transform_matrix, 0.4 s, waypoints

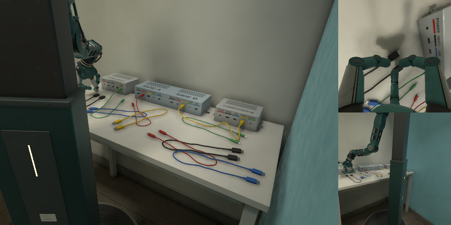R 496 35 47, 33 -14 -93, 10 -98 18, 21, tips 0 -19 136, 17 10 136, -16 9 136. Base. Camera -635 -320 454, 90 -5 -43, -3 -100 5
matrix: 0.937 0.103 0.334 0.496 0.156 -0.978 -0.135 0.035 0.313 0.179 -0.933 0.047; gripper: 0.021; thumb: 0.000 -0.019 0.136; index: 0.017 0.010 0.136; middle: -0.016 0.009 0.136
base: 0.000 0.000 0.000

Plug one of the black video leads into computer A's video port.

matrix: 0.937 0.103 0.334 0.495 0.156 -0.978 -0.137 0.035 0.313 0.180 -0.933 0.006; gripper: 0.022; thumb: 0.000 -0.019 0.137; index: 0.016 0.009 0.137; middle: -0.016 0.010 0.136
